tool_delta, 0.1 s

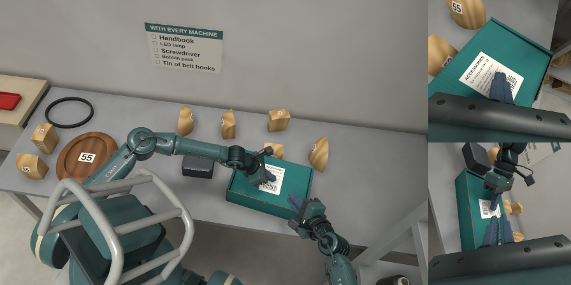R 257 924 455, -31 43 85, 16 -86 49, 6. L 226 1032 591, 69 72 4, 4 1 -100, 0. Base. Camera 1964, 1 81 59, 100 -2 0

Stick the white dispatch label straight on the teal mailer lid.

R500499499500500500502 L491521498500500500501 B500500500
